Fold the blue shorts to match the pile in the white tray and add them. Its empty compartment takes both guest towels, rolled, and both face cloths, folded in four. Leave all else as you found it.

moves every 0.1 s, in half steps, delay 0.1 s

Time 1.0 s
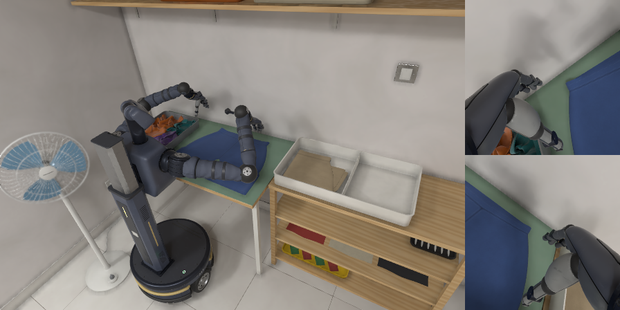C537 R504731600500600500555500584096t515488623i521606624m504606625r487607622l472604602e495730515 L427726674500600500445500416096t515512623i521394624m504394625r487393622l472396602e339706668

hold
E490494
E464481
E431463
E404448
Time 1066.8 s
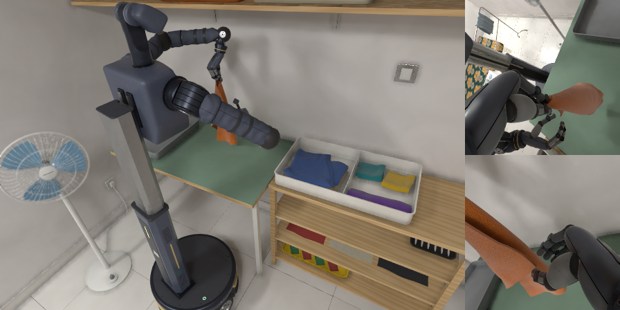C537 R480705609433547557565500576023t515529624i521566625m504567625r487566621l473569609e517664489 L466656626526597503586476544000t517458626i525447627m503452626r487453622l472451610e400604634

R482500513
R482502513
R482502513
R488502511e494502514
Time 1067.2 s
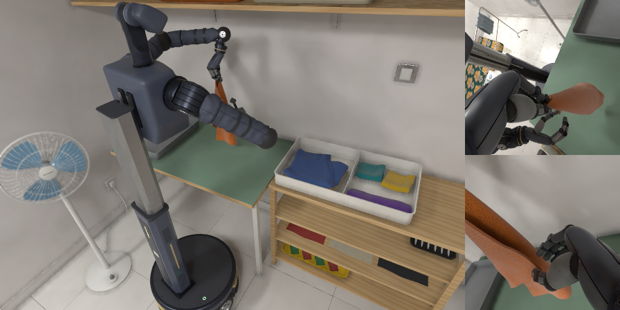C537 R476705613433547557565500576023t515528624i521566625m504566625r487566621l473569609e515666492 L466656626526597503586476544000t517458626i525447627m503452626r487453622l472451610e400604634

R491500508e497500511
R496500504e498500504
Re499502501
hold
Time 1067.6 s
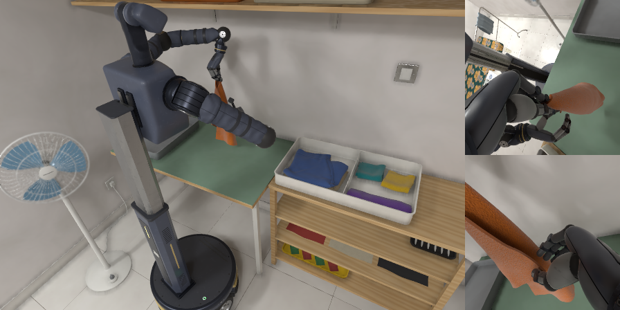C537 R474706614433547557565500576023t515528624i521566625m504566625r487566621l473569609e514666494 L466656626526597503586476544000t517458626i525447627m503452626r487453622l472451610e400604634

hold
hold
hold
hold
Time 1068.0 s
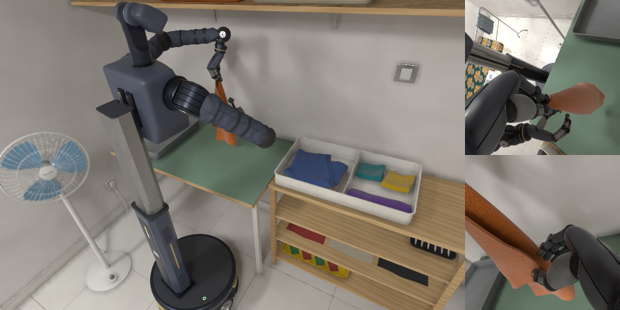C537 R474706614433547557565500576023t515528624i521566625m504566625r487566621l473569609e514666494 L466656626526597503586476544000t517458626i525447627m503452626r487453622l472451610e400604634

hold
hold
hold
hold
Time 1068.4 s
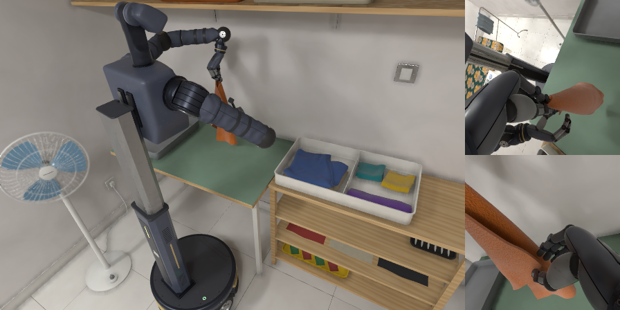C537 R474706614433547557565500576023t515528624i521566625m504566625r487566621l473569609e514666494 L466656626526597503586476544000t517458626i525447627m503452626r487453622l472451610e400604634

hold
hold
hold
hold
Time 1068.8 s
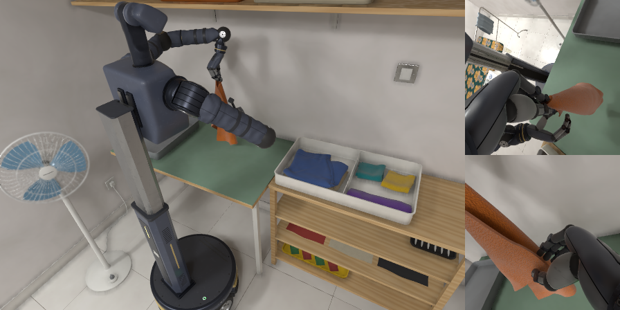C537 R474706614433547557565500576023t515528624i521566625m504566625r487566621l473569609e514666494 L466656626526597503586476544000t517458626i525447627m503452626r487453622l472451610e400604634

hold
hold
hold
hold
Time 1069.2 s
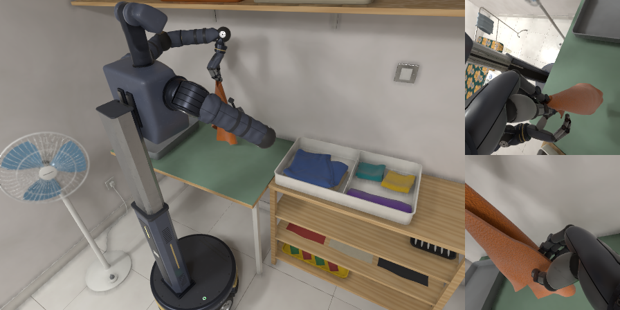C537 R474706614433547557565500576023t515528624i521566625m504566625r487566621l473569609e514666494 L466656626526597503586476544000t517458626i525447627m503452626r487453622l472451610e400604634

hold
hold
hold
hold
hold
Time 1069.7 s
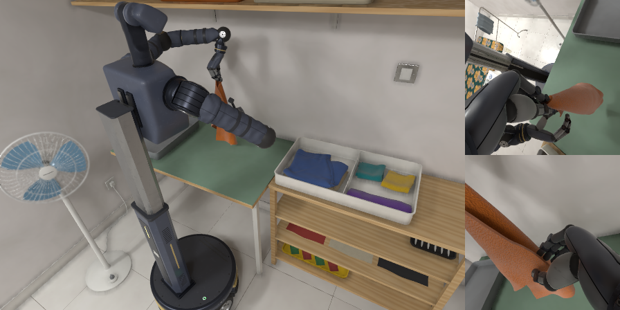C537 R474706614433547557565500576023t515528624i521566625m504566625r487566621l473569609e514666494 L466656626526597503586476544000t517458626i525447627m503452626r487453622l472451610e400604634

hold
hold
hold
hold
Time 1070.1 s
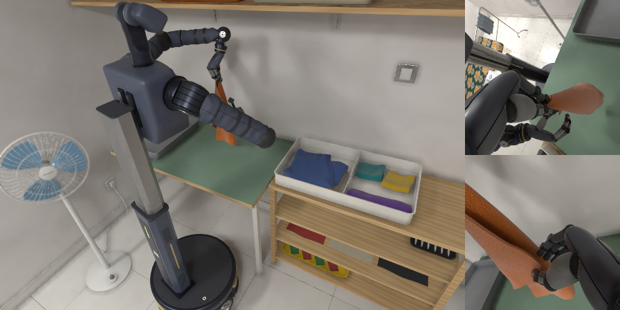C537 R474706614433547557565500576023t515528624i521566625m504566625r487566621l473569609e514666494 L466656626526597503586476544000t517458626i525447627m503452626r487453622l472451610e400604634

hold
hold
hold
hold
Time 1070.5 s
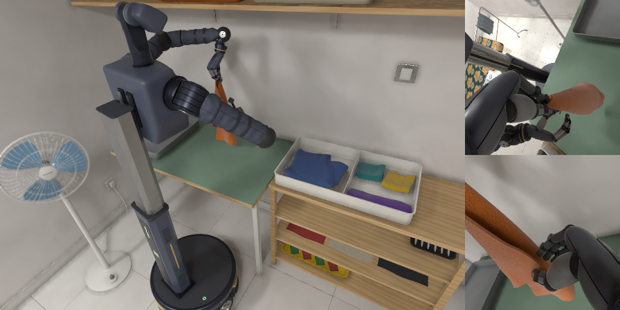C537 R474706614433547557565500576023t515528624i521566625m504566625r487566621l473569609e514666494 L466656626526597503586476544000t517458626i525447627m503452626r487453622l472451610e400604634

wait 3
R497500500t500503500i500496500m500495500r500495500l500495500
R496500501
R497500503500502500500t500503500i500496500m500495500r500495500l500495500
R497500503t500503500i500496500m500495500r500495500l500495500
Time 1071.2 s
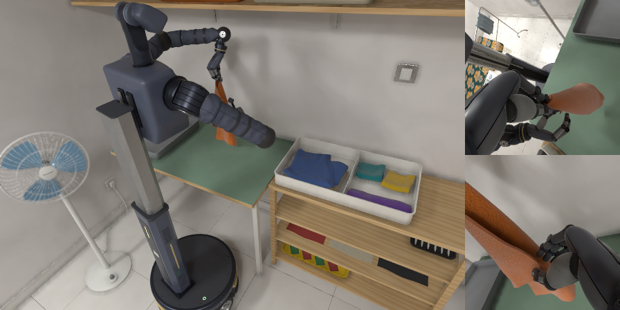C537 R474706614433547557565500576018t515530624i521563625m504562625r487563622l473565609e514667494 L466656626526597503586476544000t517458626i525447627m503452626r487453622l472451610e400604634

Rt500503500i500496500m500495500r500495500l500495500
Rt500503500i500495500m500495500r500495500l500495500
Rt500503500i500495500m500495500r500495500l500494500
Rt500503500i500495500m500495500r500495500l500494500
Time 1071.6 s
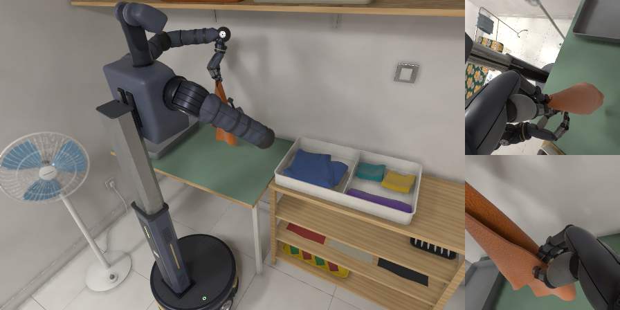C537 R473706615433547558566500576009t515534624i521558625m504557625r487557622l473559609e514667494 L466656626526597503586476544000t517458626i525447627m503452626r487453622l472451610e400604634

Rt500503500i500495500m500495500r500495500
Rt499504500i500495500m500495500r500495500l500494500
Ri500494499m500495500r500495500
Rt500506500i500494499m500495500
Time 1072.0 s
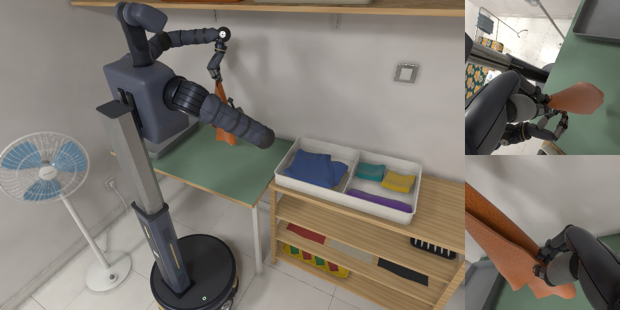C537 R473706615433547558566500576001t515535625i521552626m504551626r487550622l472551610e514667494 L466656626526597503586476544000t517458626i525447627m503452626r487453622l472451610e400604634

Rt500505499m500496499
Rt501511497i499494498m500496498
Rt501520493i499490496m501494496
Rt502525491i498487495m501492496
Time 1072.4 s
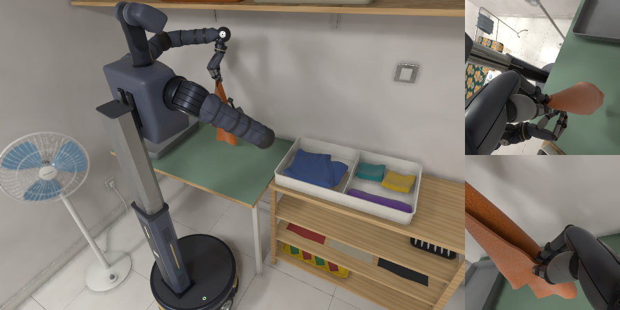C537 R473706615433547558566500576000t515535625i521550626m504549626r487547622l473549610e514667494 L466656626526597503586476544000t517458626i525447627m503452626r487453622l472451610e400604634

hold
Rt502524491
hold
hold
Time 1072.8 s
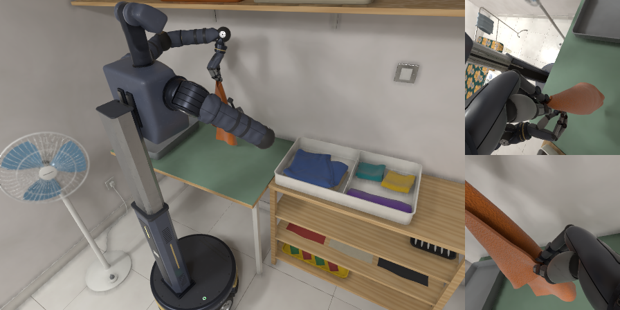C537 R473706615433547558566500576000t515537625i518550625m504549626r487547622l473549610e514667494 L466656626526597503586476544000t517458626i525447627m503452626r487453622l472451610e400604634

hold
hold
hold
hold
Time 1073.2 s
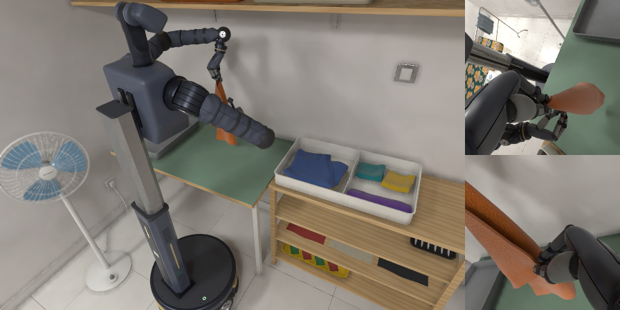C537 R473706615433547558566500576000t515537625i518550625m504549626r487547622l473549610e514667494 L466656626526597503586476544000t517458626i525447627m503452626r487453622l472451610e400604634

hold
hold
hold
hold
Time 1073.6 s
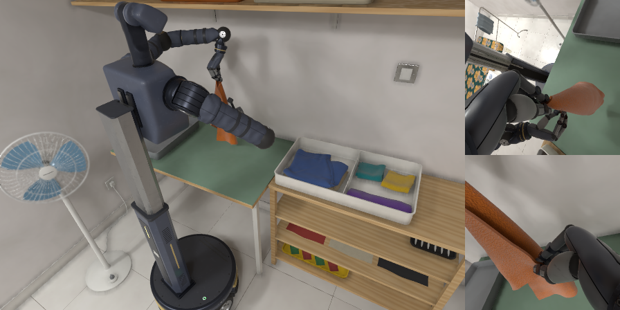C537 R473706615433547558566500576000t515537625i518550625m504549626r487547622l473549610e514667494 L466656626526597503586476544000t517458626i525447627m503452626r487453622l472451610e400604634

hold
hold
hold
hold
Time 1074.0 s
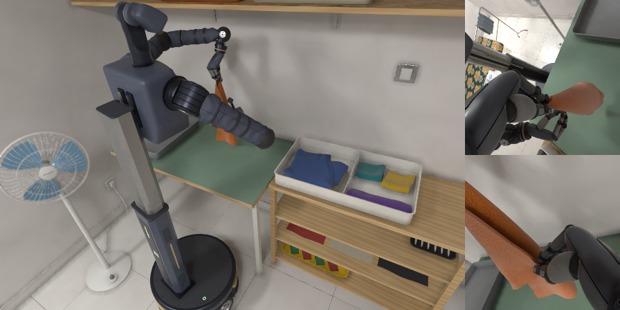C537 R473706615433547558566500576000t515537625i518550625m504549626r487547622l473549610e514667494 L466656626526597503586476544000t517458626i525447627m503452626r487453622l472451610e400604634

hold
hold
hold
hold
